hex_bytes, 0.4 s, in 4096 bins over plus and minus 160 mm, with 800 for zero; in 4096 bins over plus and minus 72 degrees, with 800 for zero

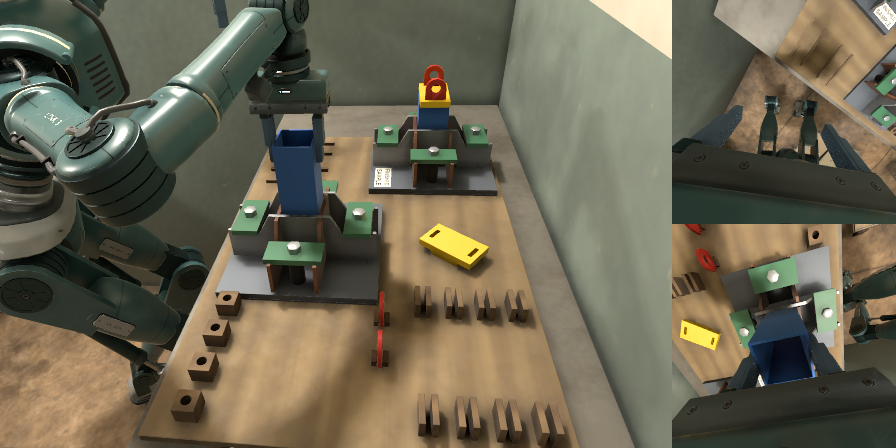R -78 343 643, 1 100 -1, -99 1 11, 60. L -248 222 1025, 0 100 0, 27 0 -96, 110. Base. Camera 549, -3 60 80, 100 5 0

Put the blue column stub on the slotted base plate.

807801A458008008008C1800800800800800800000800800800
